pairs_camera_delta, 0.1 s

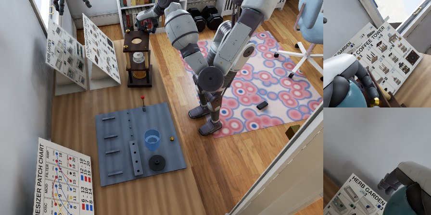R -437 -502 1250, 0 60 80, -91 33 -24, 119, tips 21 -14 152, 30 130 154, 6 130 155. L -89 -422 1396, -5 61 79, 98 16 -6, 5, tips 24 -39 132, 28 -73 135, 9 -56 79. Base. Camera 1162, -1 -60 -80

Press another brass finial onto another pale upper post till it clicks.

R: position x=+0 y=+1 z=+1 rotation rx=+0.0 ry=+0.0 rz=+0.0 thumb thumb_x=+0 thumb_y=+0 thumb_z=+0 index index_x=+0 index_y=+0 index_z=+0 middle middle_x=+0 middle_y=+0 middle_z=+0 | L: position x=+0 y=+0 z=+1 grip=-5 thumb thumb_x=+2 thumb_y=-15 thumb_z=-7 index index_x=+2 index_y=+15 index_z=-8 middle middle_x=+0 middle_y=+0 middle_z=+0 | base forward=+0 left=+0 turn_left=+0.0
